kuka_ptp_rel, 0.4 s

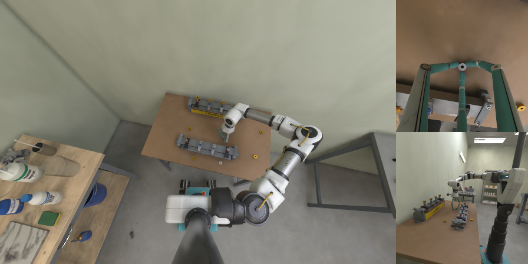R joints 98 49 -115 102 -90 70 -9, 481 -195 12, 0 0 -100, -48 -88 0, 23, tips 0 -17 200, 15 9 200, -17 10 199. Torso joints 373. Base. Camera 59 -7 1025, 41 1 -91, 2 -100 0

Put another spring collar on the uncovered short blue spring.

GRIP(3.6)
SET_thumb({thumb_x 0.0, thumb_y 0.5, thumb_z 0.1})
SET_index({index_x 0.2, index_y 0.9, index_z 0.1})
SET_middle({middle_x 5.0, middle_y -3.2, middle_z 0.1})
